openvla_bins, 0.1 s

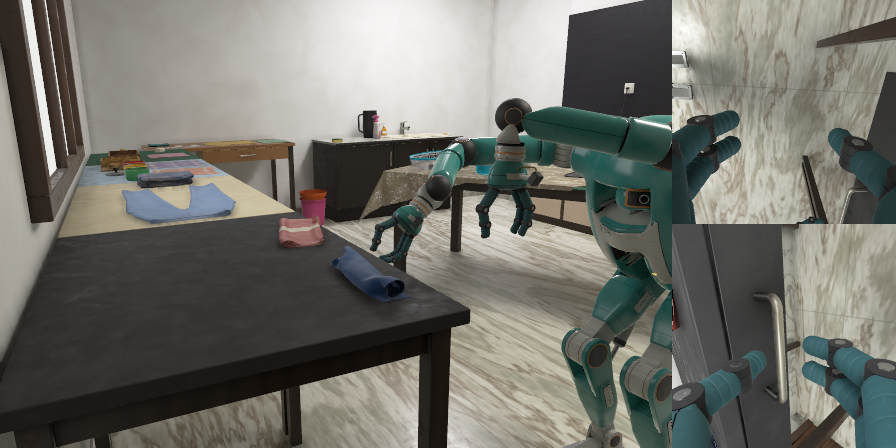R 118 74 1326, -67 73 -13, 62 65 44, 29, tips 0 -23 145, 12 23 146, -12 22 147. L 353 11 1065, -2 98 22, -91 7 -41, 71, tips 0 45 145, 12 -43 146, -12 -43 146. Base. Camera 1188, -2 -97 -24

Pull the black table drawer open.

122 136 121 133 130 119 57 128 128 128 128 128 128 128 128 128 128 128 128 128 128 128 145 128 128 128 128 128 128 128 128 128 128 128 128
